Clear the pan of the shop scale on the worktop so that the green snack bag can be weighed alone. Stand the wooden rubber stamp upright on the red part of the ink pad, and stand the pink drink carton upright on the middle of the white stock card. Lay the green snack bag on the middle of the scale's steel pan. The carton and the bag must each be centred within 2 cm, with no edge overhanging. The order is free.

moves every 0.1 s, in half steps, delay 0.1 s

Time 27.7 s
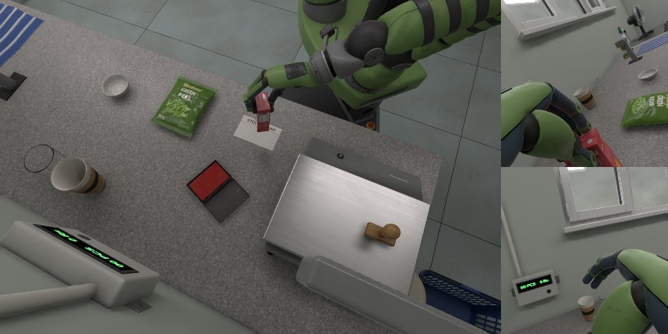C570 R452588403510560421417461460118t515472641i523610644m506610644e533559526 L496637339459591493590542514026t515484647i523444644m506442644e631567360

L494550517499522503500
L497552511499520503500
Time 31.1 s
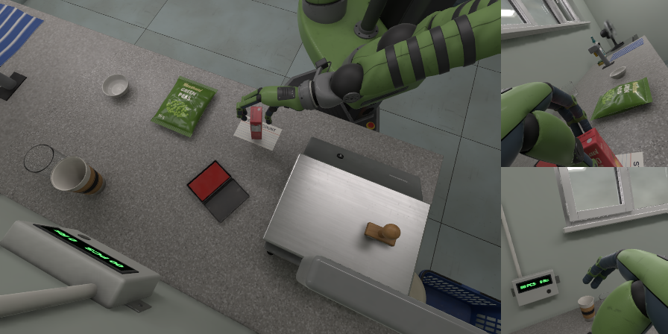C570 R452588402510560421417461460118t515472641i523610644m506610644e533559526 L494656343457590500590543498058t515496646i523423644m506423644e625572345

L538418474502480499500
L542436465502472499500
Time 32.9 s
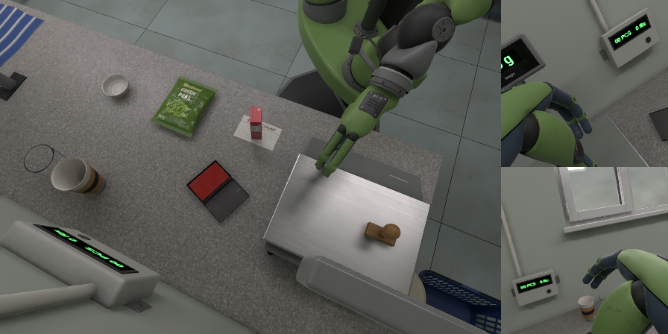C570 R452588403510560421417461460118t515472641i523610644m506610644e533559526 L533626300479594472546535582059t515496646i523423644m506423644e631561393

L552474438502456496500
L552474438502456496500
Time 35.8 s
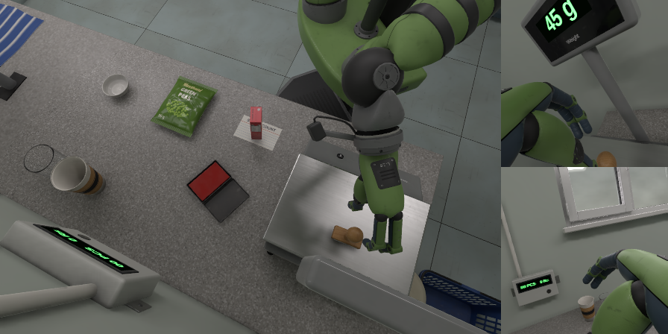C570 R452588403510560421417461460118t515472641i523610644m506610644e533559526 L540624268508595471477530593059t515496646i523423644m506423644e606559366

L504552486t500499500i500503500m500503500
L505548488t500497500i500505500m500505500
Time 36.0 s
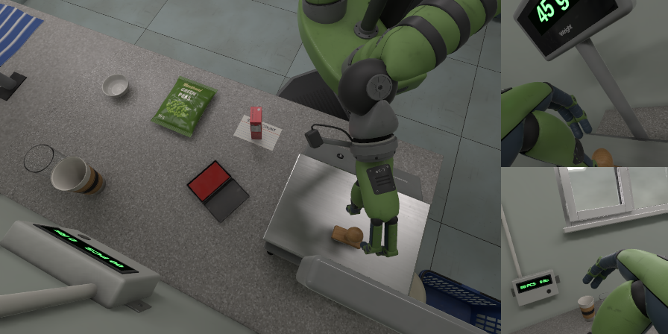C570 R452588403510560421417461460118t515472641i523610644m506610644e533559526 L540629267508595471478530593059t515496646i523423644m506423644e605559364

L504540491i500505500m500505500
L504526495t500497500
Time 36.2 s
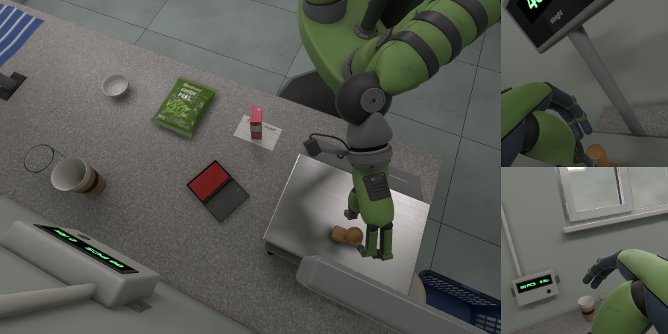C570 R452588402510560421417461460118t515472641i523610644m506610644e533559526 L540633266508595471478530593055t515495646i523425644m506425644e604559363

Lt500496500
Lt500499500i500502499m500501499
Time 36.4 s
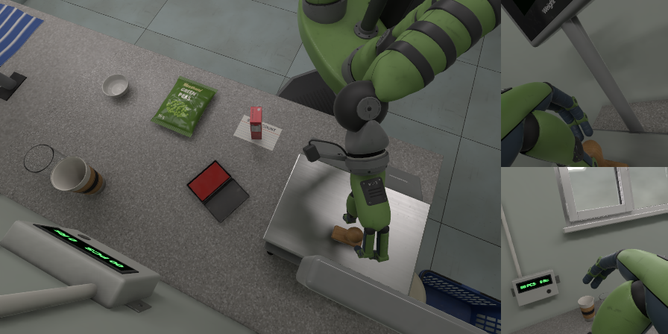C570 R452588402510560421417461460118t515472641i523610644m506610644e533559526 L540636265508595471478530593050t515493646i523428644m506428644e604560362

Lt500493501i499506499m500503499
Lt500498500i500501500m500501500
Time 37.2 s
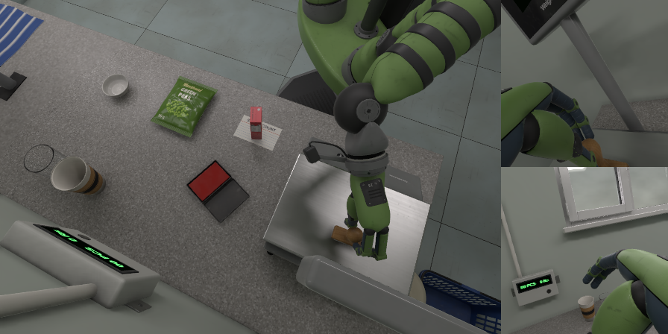C570 R452588402510560421417461460118t515472641i523610644m506610644e533559526 L541636265508595471478530593035t515485646i523435644m506435644e604560362

Lt500501500i500499500m500505500
Lt500498500i500502499m500501499
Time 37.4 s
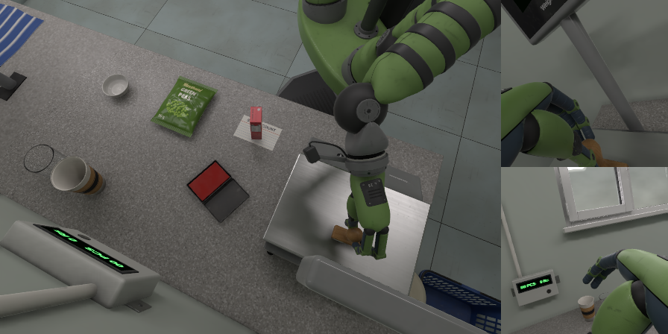C570 R452588402510560421417461460118t515472641i523610644m506610644e533559526 L541636265508595471478530593031t515483647i523436644m506437644e604560362

Lt500491501i499506498m500502499
Lt501484501i499510497m500504498
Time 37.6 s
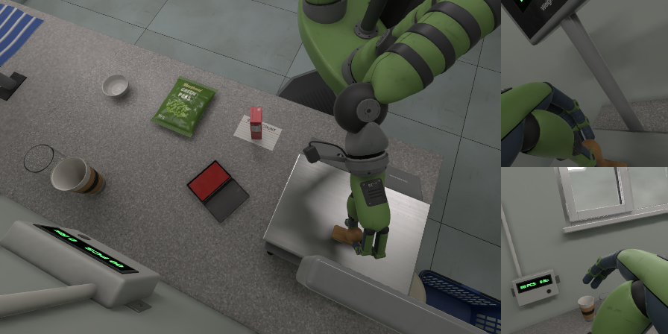C570 R452588402510560421417461460118t515472641i523610644m506610644e533559526 L541636265508595471478530593032t515484647i523436644m506438644e604560362

L501494502t501486501i499508498
L501474502
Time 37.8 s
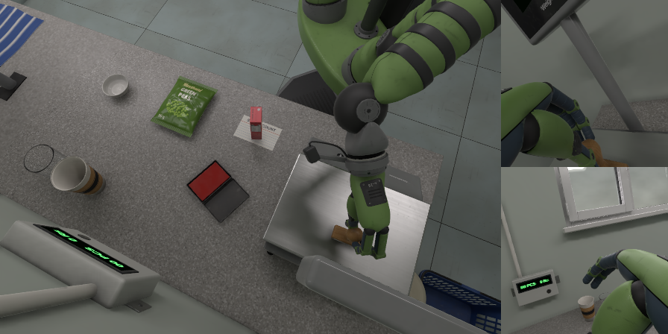C570 R452588402510560421417461460118t515472641i523610644m506610644e533559526 L541636265508595471478530593028t515481647i523437644m506438644e604560362

L498452505499500503500i499509497
L481438515499512503500t501487500
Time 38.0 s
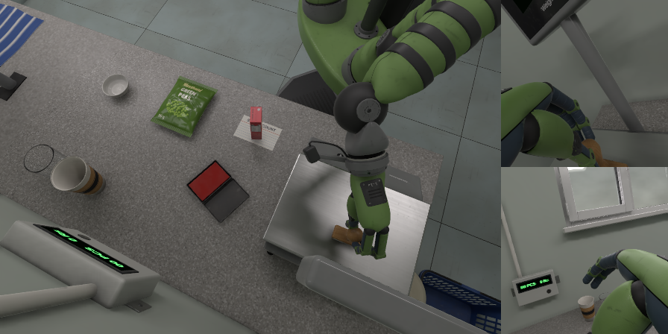C570 R452588402510560421417461460118t515472641i523610644m506610644e533559526 L540635265508595471478530593028t515480647i523437644m506438644e604560362

L459442525501524502500m500505498
L437462535500536500500
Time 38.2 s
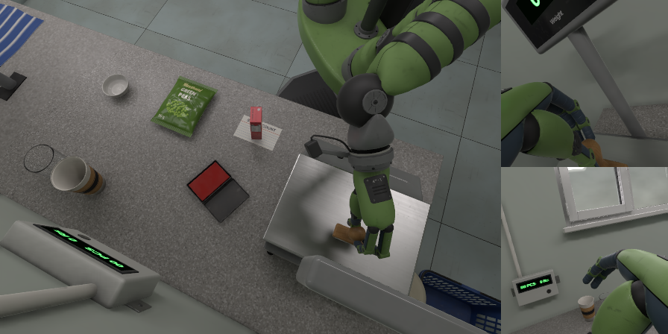C570 R452588402510560421417461460118t515472641i523610644m506610644e533559526 L540630266506595471479530593028t515480647i523437644m506438644e605559364

L428484539500542500500t501486500i498509497
L424500541500544500500
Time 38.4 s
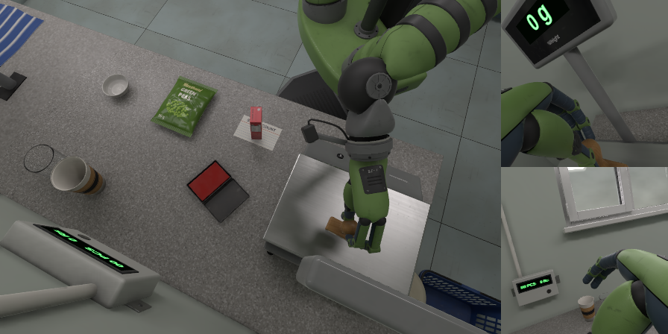C570 R452588403510560421417461460118t515472641i523610644m506610644e533559526 L532626269503595470491530595028t515480647i524437644m506438644e606559366

L424502541500544500500
L425504542501544502500t502485500i499510497
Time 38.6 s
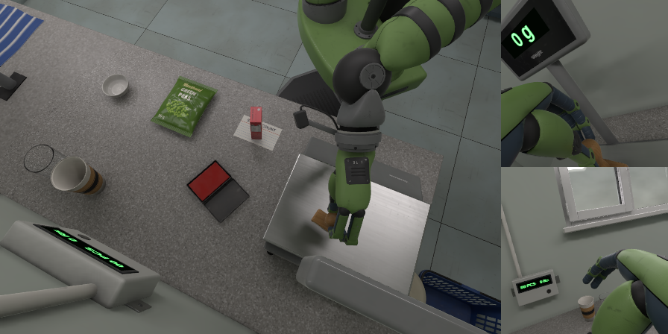C570 R452588403510560421417461460118t515472641i523610644m506610644e533559526 L527626272500595470502530595028t514480647i523437644m506438644e606559366

L425504542499544503500m499506498
L424504541499546503500t502484501i499511497
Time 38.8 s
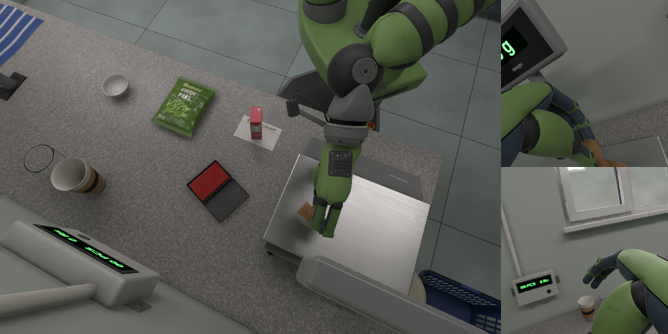C570 R452588402510560421417461460118t515472641i523610644m506610644e533559526 L518627276495596471518530594028t515480647i523437644m506438644e606559366

L426504540500544500500t502483500i498512496
L424504541500544500500
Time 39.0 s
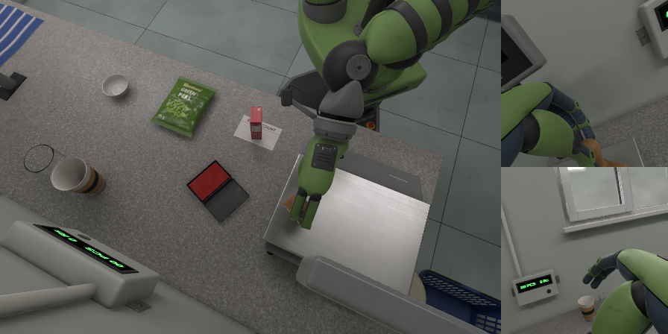C570 R452588403510560421417461460118t515472641i523610644m506610644e533559526 L510627280490595471531530590027t515480647i524437644m506438644e606559365

L426502540501544502500
L424502541501546502500
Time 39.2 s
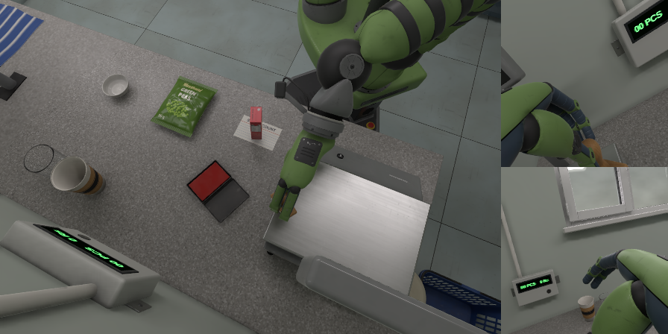C570 R452588403510560421417461460118t515472641i523610644m506610644e533559526 L503628283487595473543530585027t515480647i523437644m506438644e604559364

L425502538501546502500
L423504539501544502500
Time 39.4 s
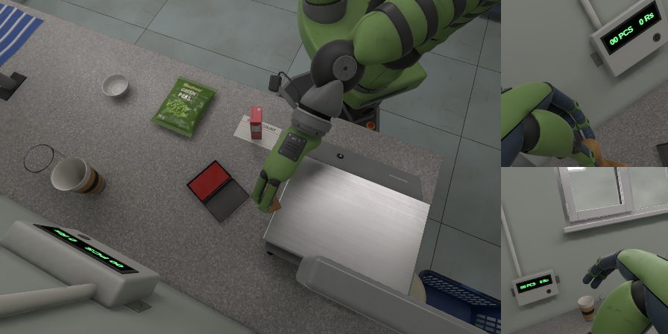C570 R452588403510560421417461460118t515472641i523610644m506610644e533559526 L496628287483596476555530578027t515480647i523437644m505438644e603560362

L423504539501544502500
L426504540499544503500
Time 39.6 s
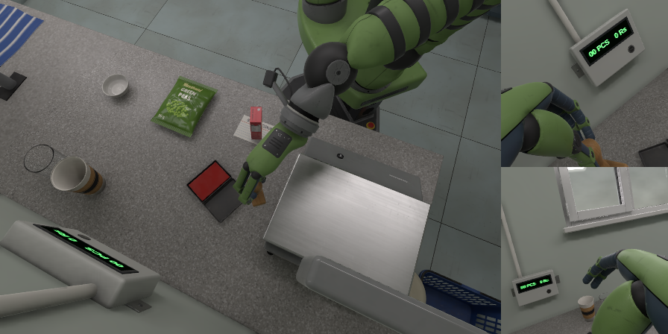C570 R452588402510560421417461460118t515472641i523610644m506610644e533559526 L489629290480596478565529570027t515480647i523437644m505438644e601560359

L429508538498544501500
L430512535501544502500
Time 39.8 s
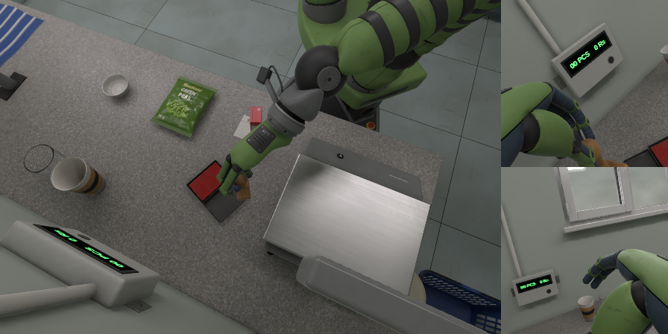C570 R452588403510560421417461460118t515472641i523610644m506610644e533559526 L483629293478596481572529563027t515480647i523437644m505438644e600561358

L432518534501546502500
L437524531500546500500
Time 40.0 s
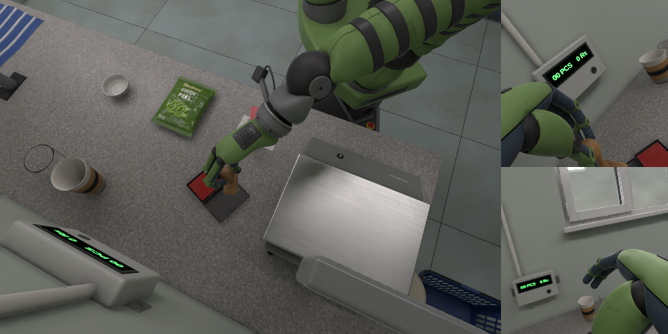C570 R452588403510560421417461460118t515472641i523610644m506610644e533559526 L477630296475596484580530553027t515480647i523437644m505438644e597562355

L445532529500544500500
L450540526500544500500
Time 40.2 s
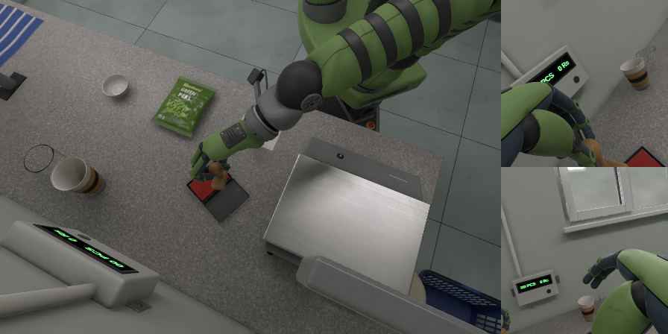C570 R452588403510560421417461460118t515472641i523610644m506610644e533559526 L469633300473596488588529538027t515480647i523437644m505438644e592565349

L457548522501544502500
L466556517501544502500e487560408
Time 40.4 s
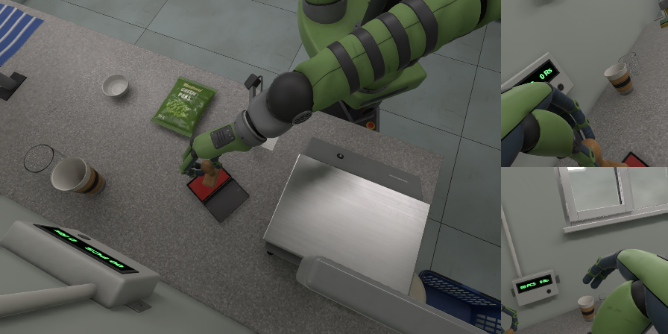C570 R452588403510560421417461460118t515472641i523610644m506610644e533559526 L466636302472596491591529529027t515480647i523437644m505438644e591566347

L475562512501542502500
L485558506499536503500
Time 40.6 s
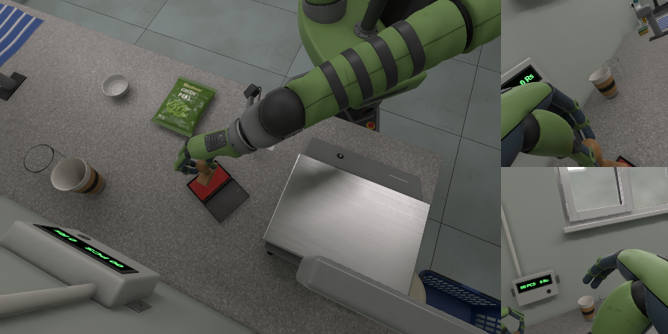C570 R452588403510560421417461460118t515472641i523610644m506610644e533559526 L461643304471596496595529513027t515480647i523437644m505438644e589574335

L493548504499526503500
L497526502501516502500
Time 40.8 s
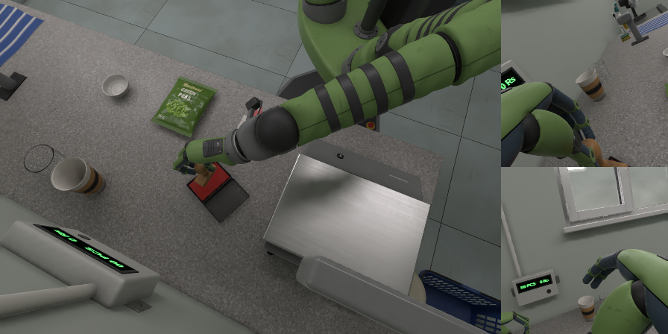C570 R452588402510560421417461460118t515472641i523610644m506610644e533559526 L460648305470595499595530503027t515480647i523437644m505438644e589579328

L499512503
L502500503500502500500
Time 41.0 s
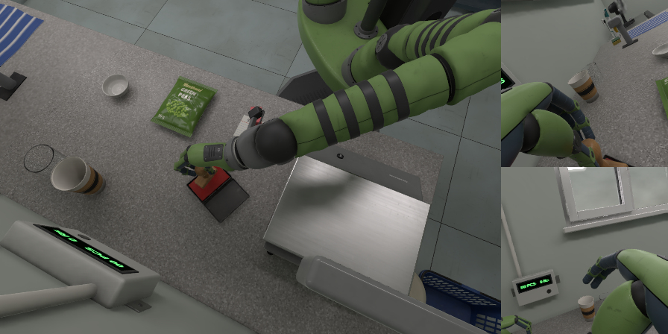C570 R452588402510560421417461460118t515472641i523610644m506610644e533559526 L460651305470595501595530499027t515480647i523437644m505438644e589581326

Lt501484500
hold
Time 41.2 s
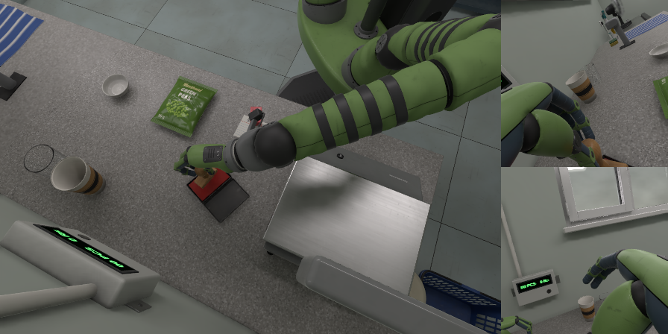C570 R452588402510560421417461460118t515472641i523610644m506610644e533559526 L460651305470595501595530498027t515480647i523437644m505438644e589581326

L501500502
L500512500
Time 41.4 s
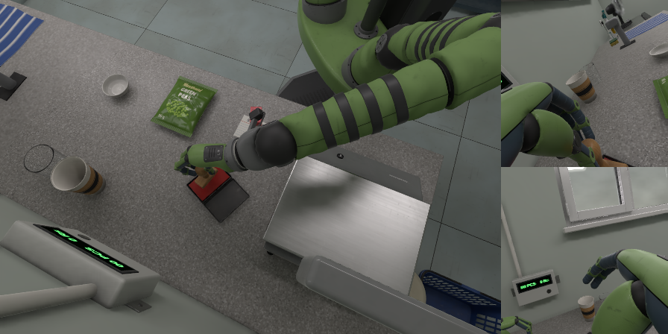C570 R452588402510560421417461460118t515472641i523610644m506610644e533559526 L460651305470595501595530498027t515480647i523437644m505438644e589581326

L500524500499502498500
L501532502
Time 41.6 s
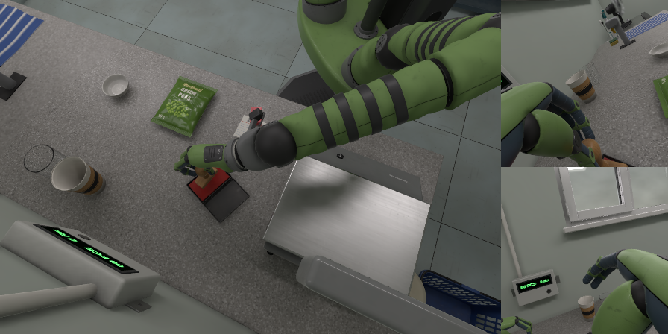C570 R452588402510560421417461460118t515472641i523610644m506610644e533559526 L460651305470595501595530499027t514480647i523437644m505438644e589581326

L501530502
L502526503
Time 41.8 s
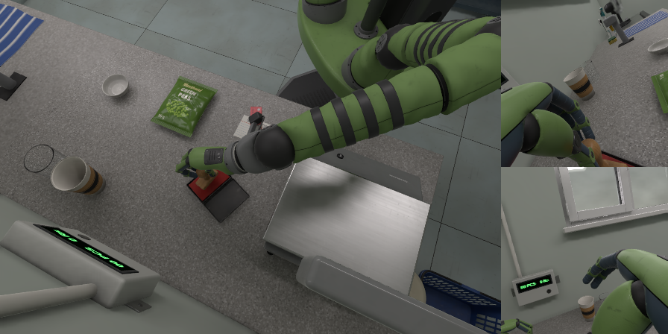C570 R452588402510560421417461460118t515472641i523610644m506610644e533559526 L460655304471596501596529498027t514480647i523437644m505438644e588583325

L501520502t501488500i499509497m500505498
L501512502t500496500i500503499m500502499
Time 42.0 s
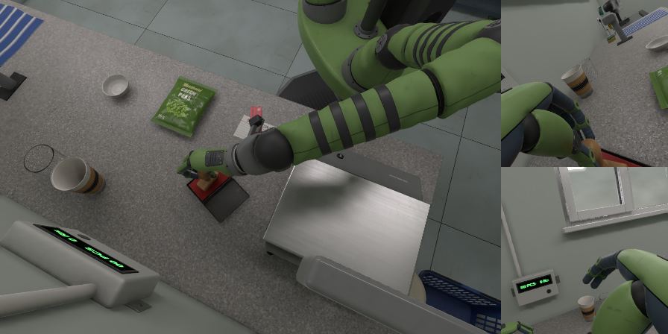C570 R452588402510560421417461460118t515472641i523610644m506610644e533559526 L460657304471596501596529498027t514480647i523437644m505438644e588584324

L501504502t500501500i500499500m500499500
Lt500501500i500499500m500499500
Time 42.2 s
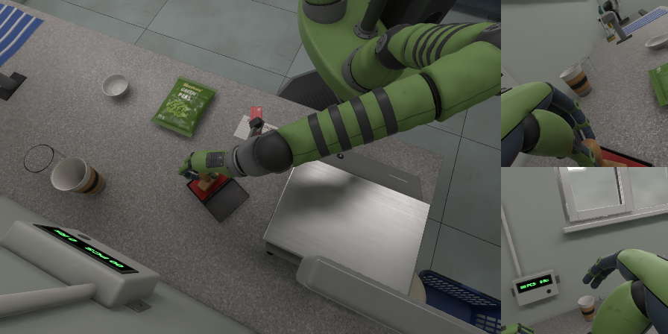C570 R452588402510560421417461460118t515472641i523610644m506610644e533559526 L460659304471596501596529498029t514480647i524436644m506437644e588584323

Lt500502500i500498500m500498500
Lt500502500i500498500m500498500
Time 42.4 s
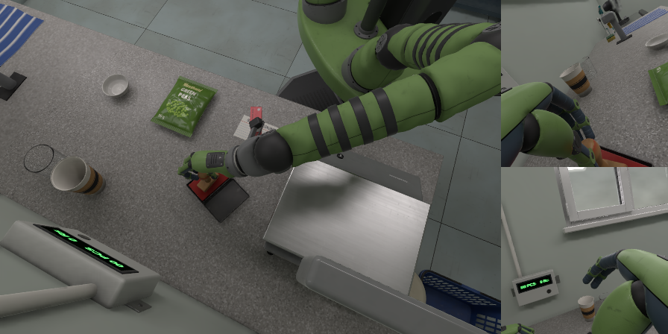C570 R452588402510560421417461460118t515472641i523610644m506610644e533559526 L460659304471596501596529498031t514482647i523435644m506436644e588584323

Lt500506500i500495500m500494500
Lt501508500i500495500m500494500
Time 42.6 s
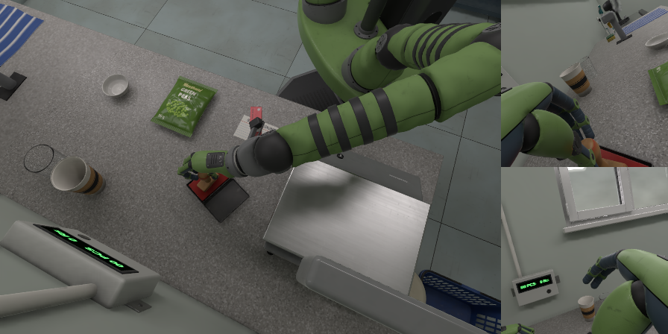C570 R452588402510560421417461460118t515472641i523610644m506610644e533559526 L460659304471596501596529498036t514484647i524433644m506434644e588584323

Lt501505500
hold
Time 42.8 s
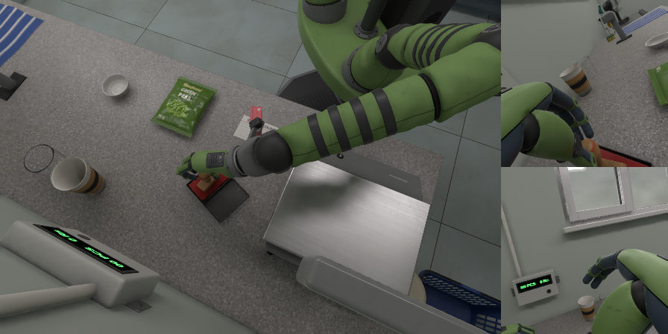C570 R452588402510560421417461460118t515472641i523610644m506610644e533559526 L460659305471596501596529498045t515489646i524429644m506429644e588584323

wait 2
Lt500504500i500496500m501496500
hold
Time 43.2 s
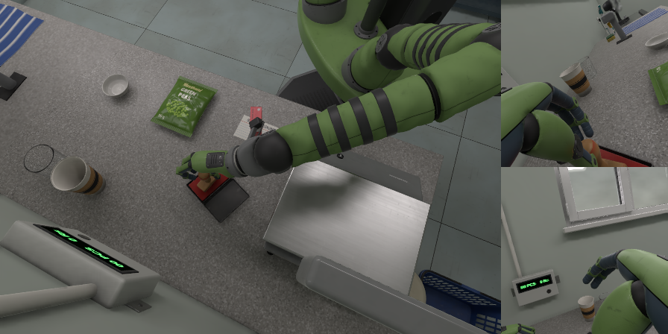C570 R452588402510560421417461460118t515472641i523610644m506610644e533559526 L460659305471596501596529498046t515490646i524428644m506428644e588584323

hold
hold
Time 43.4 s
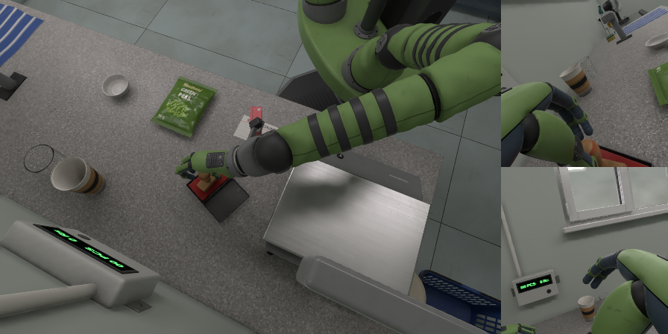C570 R452588402510560421417461460118t515472641i523610644m506610644e533559526 L460659304471596501596529498052t515492646i524426644m506426644e588584323

L504486502t500506499i499495500m500495500
L508464502t500511498i499489500m500489500
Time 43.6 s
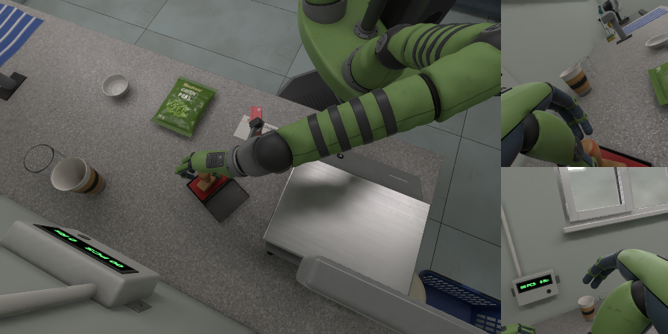C570 R452588402510560421417461460118t515472641i523610644m506610644e533559526 L460659305471596501596529498055t515494646i523424644m507424644e588584323

L511442515498502501500t500515497i500485500m500485500
L507428540496506500500t500516499i500483500m500483500
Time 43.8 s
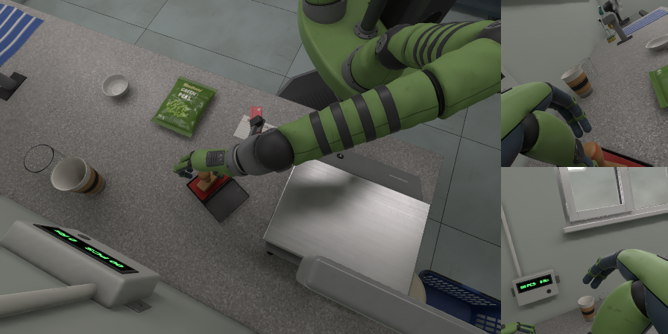C570 R452588402510560421417461460118t515472641i523610644m506610644e533559526 L460656304471596501596529498067t515500645i523418644m507418644e588583324

L492438571491510500500t500514499i500487499m500486499
L475464602487516498500t501504500
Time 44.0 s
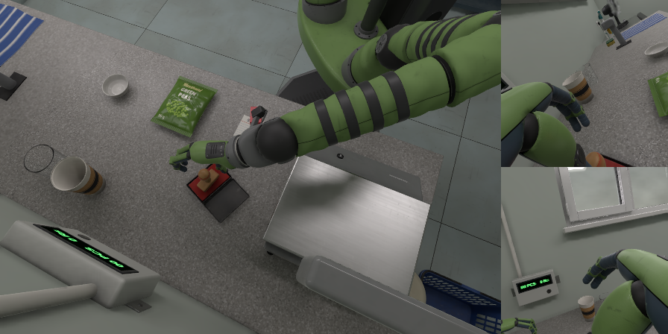C570 R452588402510560421417461460118t515472641i523610644m506610644e533559526 L461650308470595500595530495088t515510645i523407644m507407644e590581327

L463490617486518499500t500506499
L460502624484520500500t500504498i500499500
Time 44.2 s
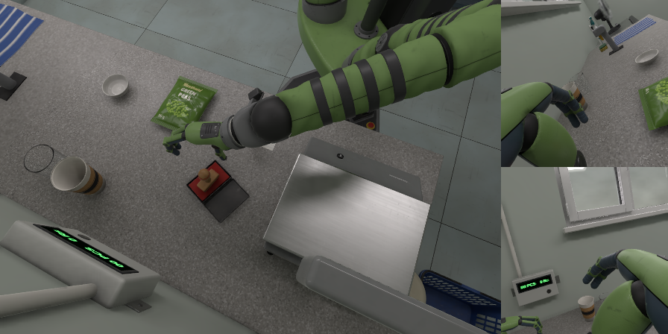C570 R452588403510560421417461460118t515472641i523610644m506610644e533559526 L457647320471596497595528487097t515514644i523402643m507401643e587576332

L460504624484520500500
L461504626484520500500t500503498
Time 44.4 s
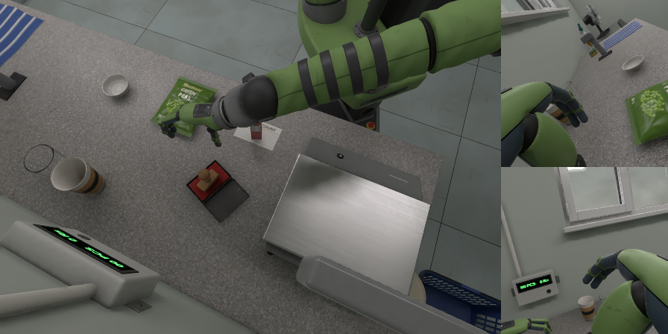C570 R452588402510560421417461460118t515472641i523610644m506610644e533559526 L453648331471595494594528480100t515516644i523402643m507401643e584574336

L458506625484520500500t500500498
L458510625484520500500t500499500
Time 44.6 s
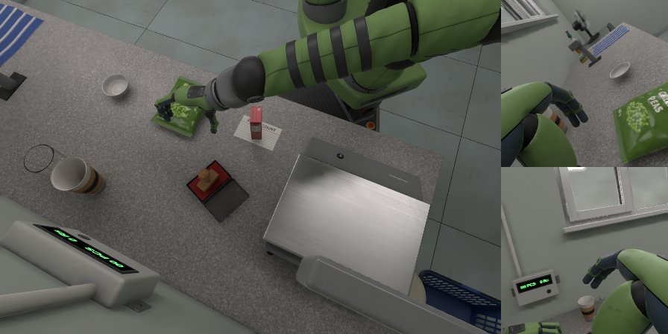C570 R452588402510560421417461460118t515472641i523610644m506610644e533559526 L449648342470595491593526473101t515518643i523402643m507401643e579572339

L460518619483520498500
L464528615483520498500
